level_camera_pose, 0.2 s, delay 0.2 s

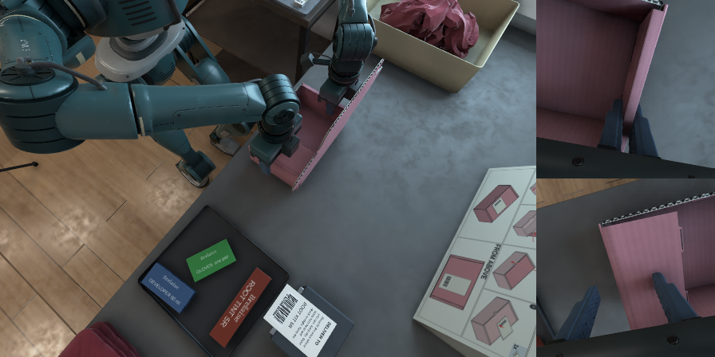R 4 566 269, 0 100 0, 61 0 80, 64. L 151 605 426, 0 100 0, 59 0 81, 9. Base. Camera 652, -2 93 36, 100 3 0
R501641317500600500561500580064 L538651357500600500559500581009 B500500500

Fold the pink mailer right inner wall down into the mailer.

R502651316510599492560500580042 L538651356500600500559500580000
